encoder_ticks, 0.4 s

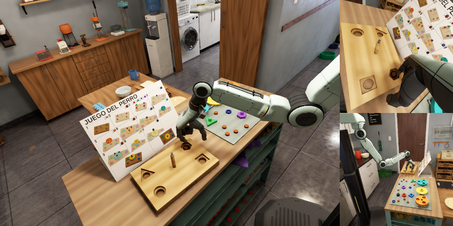R joints -9 20 90 1 -91 -2, 625 108 983, -30 -6 -95, 93 19 -31, 46, tips 19 11 148, 19 101 149, 8 52 90, -13 48 79. Torso joints 809. Base. Camera 388 665 1590, 42 -69 -59, -89 -43 -13
1947,2278,3074,2059,1010,2024,46,19,11,148,19,101,149,8,52,90,-13,48,79,809,0,0,2048

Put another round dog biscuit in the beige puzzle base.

1956,2269,3087,2065,1010,2011,46,19,12,148,19,101,149,8,52,89,-13,48,79,809,0,0,2048
